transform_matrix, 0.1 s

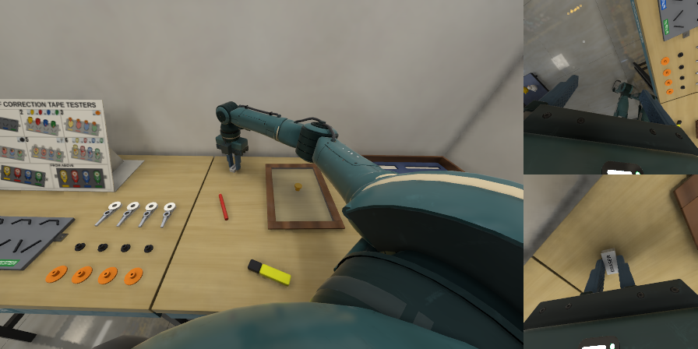R 602 -315 22, 0 0 -100, -91 -41 0, 23. L 425 445 286, 0 0 -100, 22 -98 0, 110. Base. Head -38 39. Camera 97 -53 435, 61 -48 -64, -62 -78 0
right matrix: 0.410 -0.912 0.002 0.602 -0.912 -0.410 -0.002 -0.315 0.003 0.000 -1.000 0.022; gripper: 0.023
left matrix: 0.976 0.216 -0.004 0.425 0.216 -0.976 0.001 0.445 -0.004 -0.001 -1.000 0.286; gripper: 0.110
base: 0.000 0.000 0.000
head: -0.668 0.689

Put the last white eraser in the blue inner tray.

right matrix: 0.390 -0.921 0.005 0.575 -0.921 -0.390 0.000 -0.340 0.002 -0.004 -1.000 0.040; gripper: 0.018
left matrix: 0.977 0.215 -0.004 0.425 0.215 -0.977 0.002 0.445 -0.004 -0.002 -1.000 0.286
head: -0.670 0.689
